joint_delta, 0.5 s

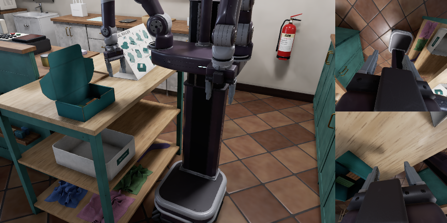R joints 78 27 18 130 7 12 29, 118 -422 111, 0 12 -99, -92 40 5, 71. L joints 4 26 -3 128 -1 34 -3, 361 208 200, -11 0 -99, 0 -100 0, 70. Torso joints 829. Base. Camera 1185 407 602, -78 -39 -49, -44 90 0

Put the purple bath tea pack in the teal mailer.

R613584457358427562659500 L499500500501499499502500 B500500500
